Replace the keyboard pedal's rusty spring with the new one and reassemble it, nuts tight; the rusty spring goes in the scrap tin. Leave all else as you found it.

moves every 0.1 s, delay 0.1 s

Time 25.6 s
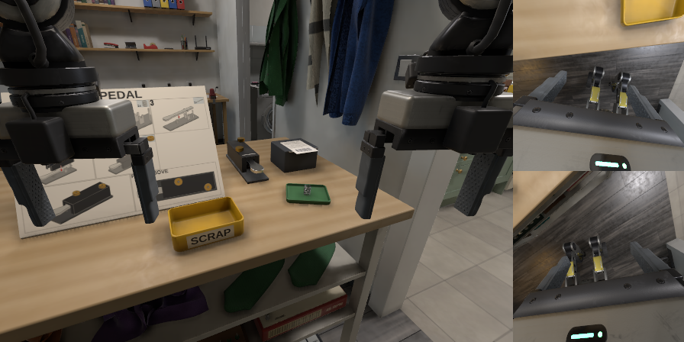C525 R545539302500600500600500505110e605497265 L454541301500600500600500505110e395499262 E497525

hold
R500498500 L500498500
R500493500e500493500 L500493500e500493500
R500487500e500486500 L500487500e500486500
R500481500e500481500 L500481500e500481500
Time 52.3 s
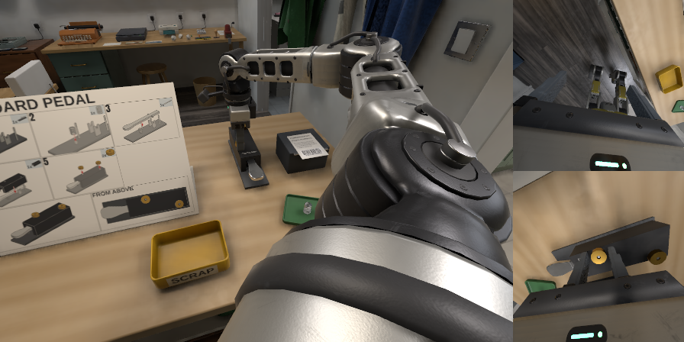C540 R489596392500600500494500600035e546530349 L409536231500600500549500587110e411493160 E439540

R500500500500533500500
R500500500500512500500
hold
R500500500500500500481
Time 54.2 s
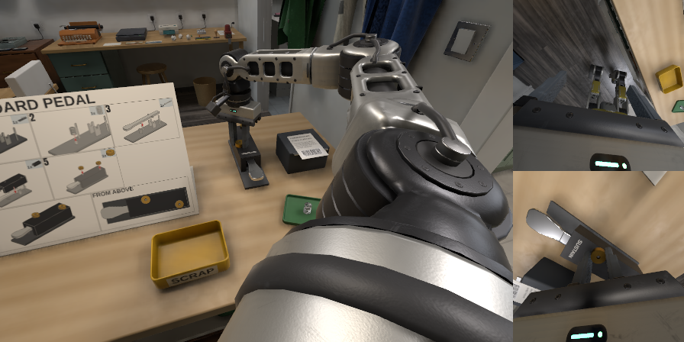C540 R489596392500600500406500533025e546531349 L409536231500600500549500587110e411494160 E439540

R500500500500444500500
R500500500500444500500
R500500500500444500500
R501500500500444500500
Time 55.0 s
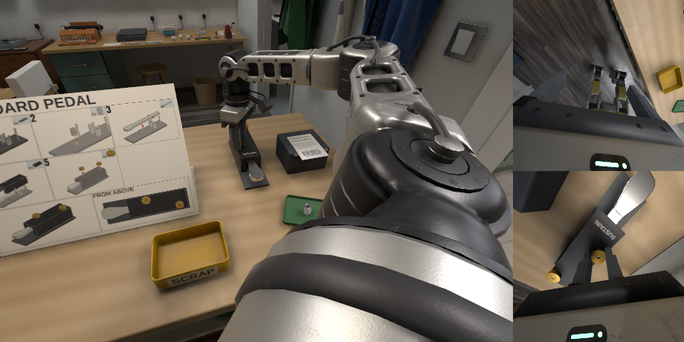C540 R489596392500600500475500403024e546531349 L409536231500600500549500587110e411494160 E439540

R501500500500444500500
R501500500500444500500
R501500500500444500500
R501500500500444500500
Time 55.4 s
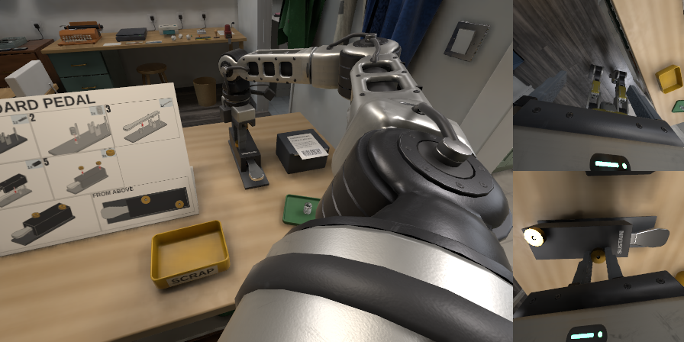C540 R489596392500600500554500416024e546531349 L409536231500600500549500587110e411493160 E439540

R501500500500444500500
R501500500500444500500
R500500500500444500500e499498499
R500500500500444500500 Le498503500
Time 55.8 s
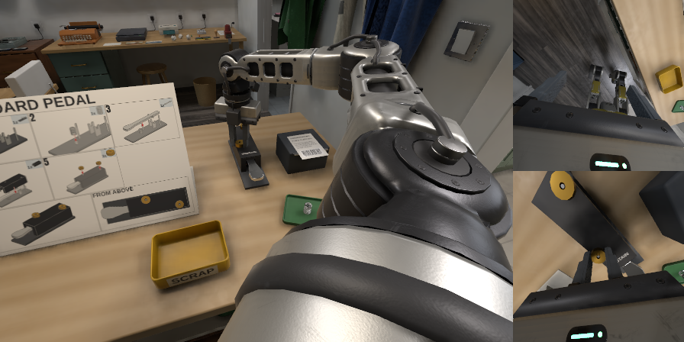C540 R489596392500600500600500494024e546531349 L409536231500600500549500587110e411493160 E439540

R500500500500445500500
R500500500500448500511
R500500500500467500500
R500500500500488500500
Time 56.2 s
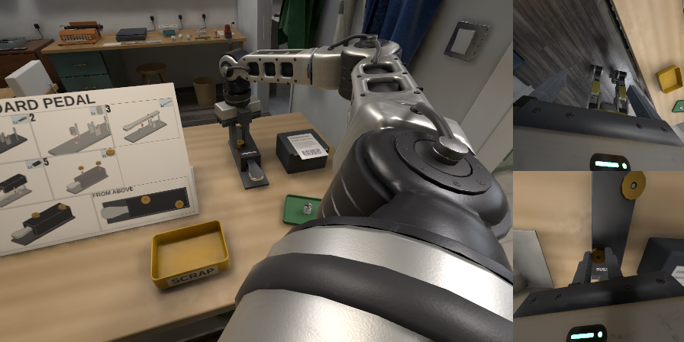C540 R489596392500600500580500560029e546531349 L409536231500600500549500587110e411494160 E439540

hold
R500500500500504500500
R500500500500523500500
R500500500500544500500
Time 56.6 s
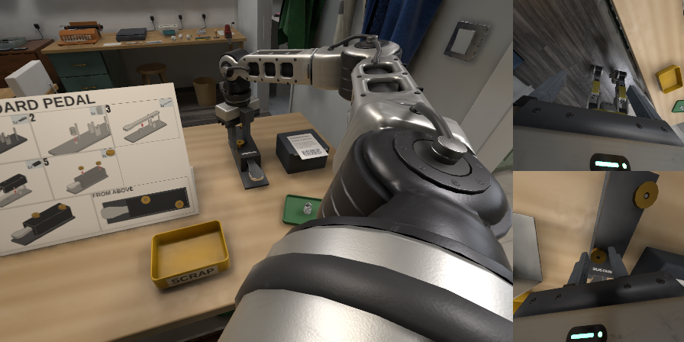C540 R489596392500600500575500566035e546531349 L409536231500600500549500587110e411494160 E439540

R500500500500554500500e499497500 Le500501500
R500500500500555500500
R499499500500556500500
R500500500500556500500
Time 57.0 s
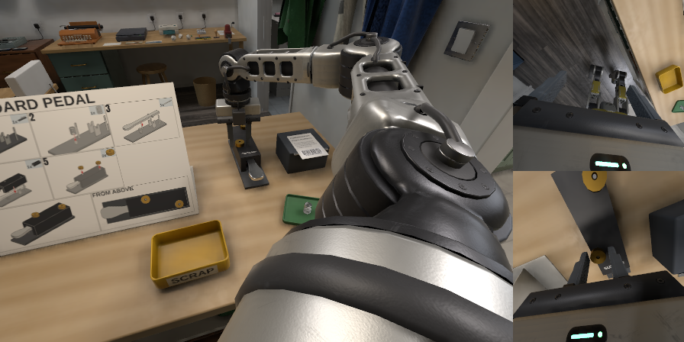C540 R489596392500600500600500501035e546530349 L409536231500600500549500587110e411494160 E439540

R500500500500556500500
R501500500500556501500
R500500500500556501500
R500500500500555500500e499498499
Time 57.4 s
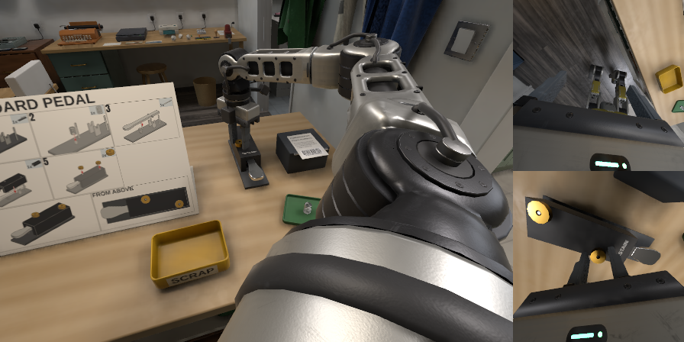C540 R489595392500600500568500426035e546531349 L409536231500600500549500587110e411494160 E439540

R500500500500555500500
R500500500500556500500
R501501500500556500500
R499500500500556500500
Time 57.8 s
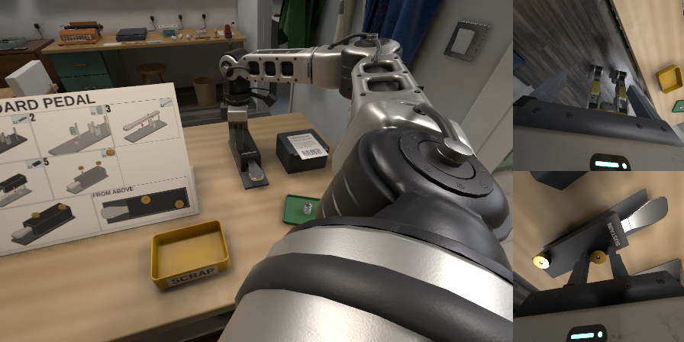C540 R489596392500600500492500400035e546531349 L409536231500600500549500587110e411494160 E439540

R500500500500556500500
R500500500500556500500e499497500
R500500500500556500500
R499500500500556500500
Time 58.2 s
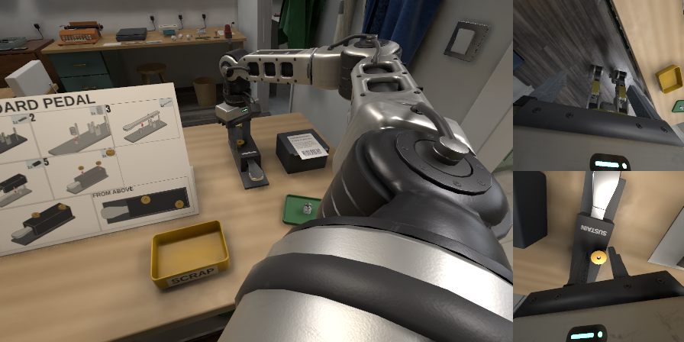C540 R489596392500600500421500439035e546531349 L409536231500600500549500587110e411494160 E439540

R500500500500555500500
R500499500500555500500
R501500500500556500500
R500500500500556500500
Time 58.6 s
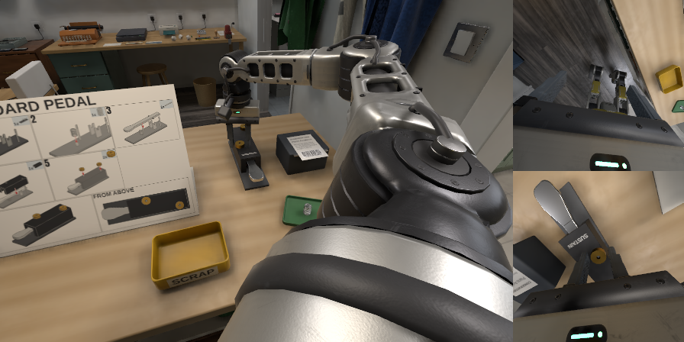C540 R489597392500600500401500516035e546531349 L409537231500600500549500587110e410494160 E439540

R500500500500556500500
R500500500500556500500
R500500500500556500500e499497500 Le501500500
R500500500500556500500
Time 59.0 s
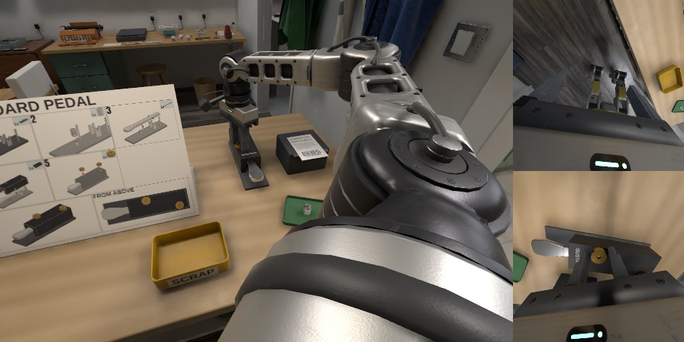C540 R489597392500600500446500584035e546532349 L409537231500600500549500587110e410494160 E439540

R499500500500555500500
R501501500500552500500
R500500500500533500500
R500500500500512500500
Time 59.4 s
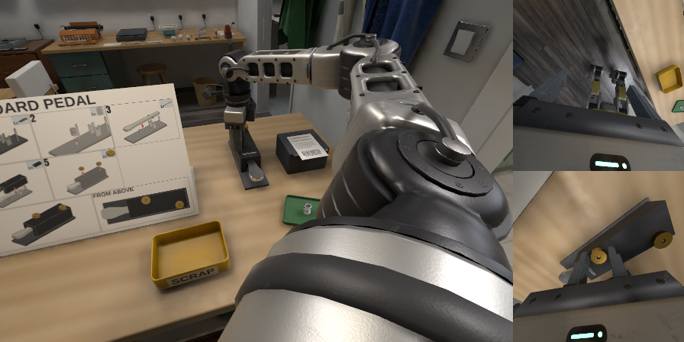C540 R489596392500600500523500597035e546531349 L409536231500600500549500587110e411494160 E439540

R500500500
R500500500500500500481
hold
hold
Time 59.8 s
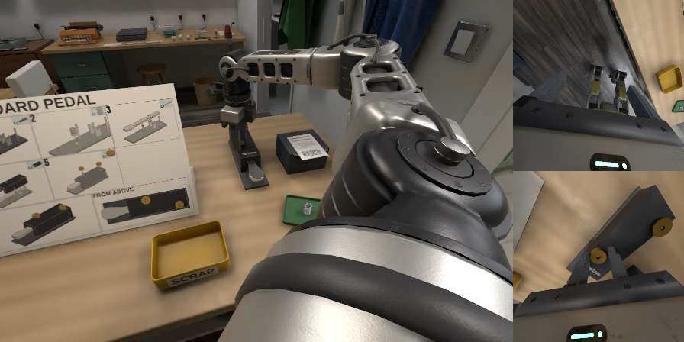C540 R489596392500600500533500594025e546531349 L409536231500600500549500587110e411494160 E439540

hold
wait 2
R500500500500477500500
R500500500500454500500
R500500500500445500500
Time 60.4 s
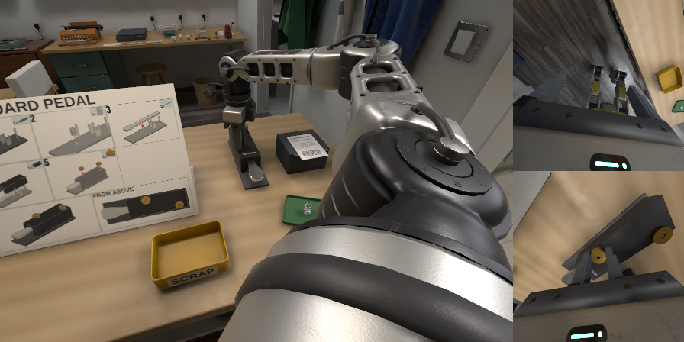C540 R489596392500600500511500599025e546531349 L409536231500600500549500587110e411494160 E439540

R500500500500444500500
R500500500500444500500e499497500 Le501500500
R500500500500444500500
R500500500500444500500
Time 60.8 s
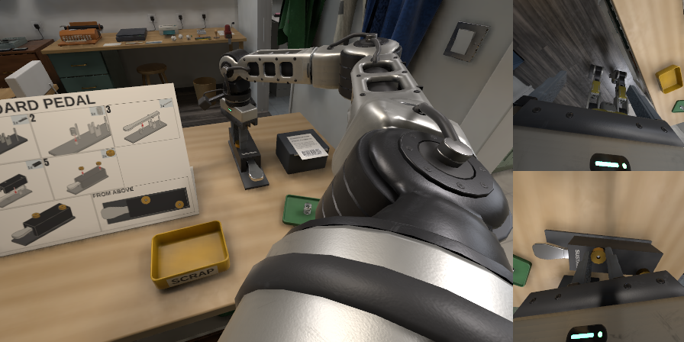C540 R489596392500600500435500576025e546531349 L409536231500600500549500587110e411494160 E439540

R500500500500444500500
R500500500500444500500
R500500500500444500500
R500500500500444500500
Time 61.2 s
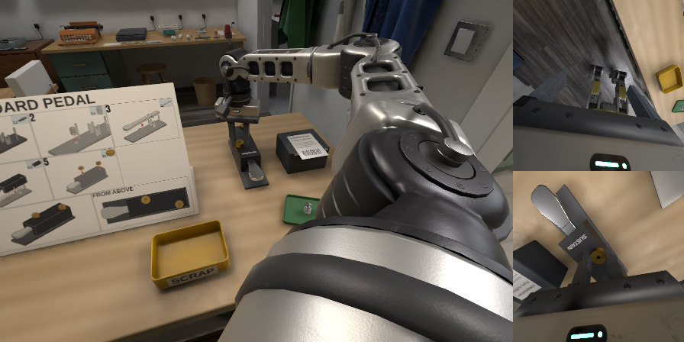C540 R489596392500600500400500503025e546530349 L409536231500600500549500587110e411494160 E439540

R500500500500444500500
R500500500500444500500
R501500500500445500500e500497500 Le500500501
R501500500500445500500
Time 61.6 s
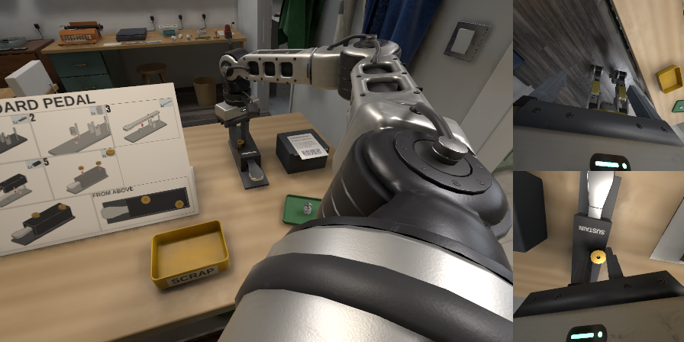C540 R489596392500600500430500428025e546531349 L409536231500600500549500587110e411494160 E439540

R500500500501444500500
R501500500501444500500
R501500500500444500500
R501500500500444499500
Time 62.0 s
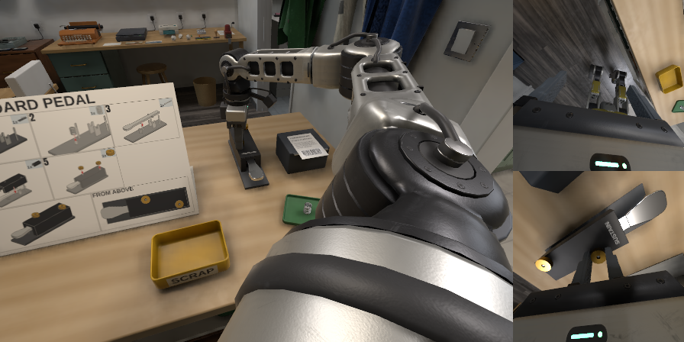C540 R489596392500600500516500401024e546531349 L409536231500600500549500587110e411494160 E439540

R500500500500444500500
R500500500500444500500
R500500499500444500500
R500500499500444500500e499497500 Le500500501
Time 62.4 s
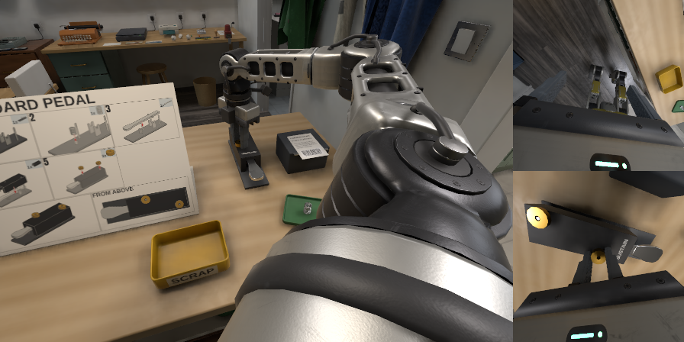C540 R489596392500600500577500437024e546531349 L409536231500600500549500587110e411494160 E439540

R500500499500444500500
R500500499500444500500
R500500499500444500500
R500500499500444500500
